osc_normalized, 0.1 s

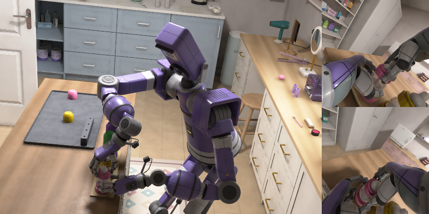R 506 83 101, 0 1 -100, 99 -16 0, 47, tips 14 15 124, 24 77 125, 6 77 125, -10 42 56. L 504 88 57, 47 -83 -31, -87 -49 0, 49, tips 16 -14 124, 24 -78 125, 6 -78 125, -10 -43 56. Base. Camera 1104 1381 1155, -48 -75 -46, -86 49 10

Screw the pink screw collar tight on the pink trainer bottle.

[0.000, 0.000, 0.000, -0.002, -0.003, -0.293, 0.32, 0.000, 0.000, 0.000, 0.000, 0.000, 0.000, 0.000, 0.000, 0.000, 0.000, 0.000, 0.000, 0.000, 0.000, 0.000, 0.000, 0.000, 0.000, 0.28, 0.000, 0.000, 0.000, 0.000, 0.000, 0.000, 0.000, 0.000, 0.000, 0.000, 0.000, 0.000, 0.000, 0.000, 0.000]
